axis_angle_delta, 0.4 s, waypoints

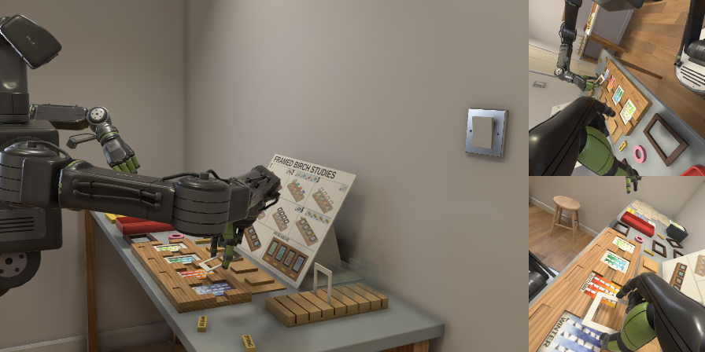R 439 -105 69, -21 -2 -98, 0 100 -2, 40, tips 15 9 125, 15 85 126, 6 44 69, -10 41 61, -21 40 55. L 318 334 171, 44 -3 -90, 8 100 1, 64, tips 15 7 124, 15 -100 125, 6 -44 75, -10 -40 66, -22 -39 59. Base. Camera 19 -1223 461, 42 89 -16, 91 -42 3

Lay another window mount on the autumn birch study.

right position: -1.9 4.4 -1.9; rotation: -0.06 1.00 0.00 12.7; gripper: 2.5; thumb: 0.0 0.3 0.0; index: 0.0 -0.3 0.0; middle: 0.0 0.0 0.0; ring: 0.0 0.0 0.0; little: 0.0 0.0 0.0
left position: 0.0 0.0 0.0; gripper: 6.3; thumb: 0.0 0.0 0.0; middle: 0.0 0.0 0.0; ring: 0.0 0.0 0.0; little: 0.0 0.0 0.0
base: 0.0 0.0 0.0
